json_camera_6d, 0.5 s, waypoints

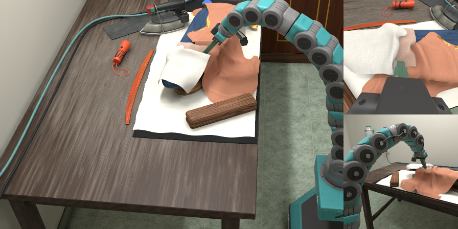R 138 -252 1961, -46 45 77, 45 -62 64, 0. Camera 2047, -7 -74 -67
{"arm": {"position": [0.138, -0.252, 1.961], "rotation": [-0.765, -0.638, -0.082, 0.453, -0.624, 0.637], "gripper": 0.000}}

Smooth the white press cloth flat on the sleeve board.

{"arm": {"position": [0.139, -0.251, 1.962], "rotation": [-0.766, -0.638, -0.081, 0.453, -0.625, 0.636], "gripper": 0.000}}
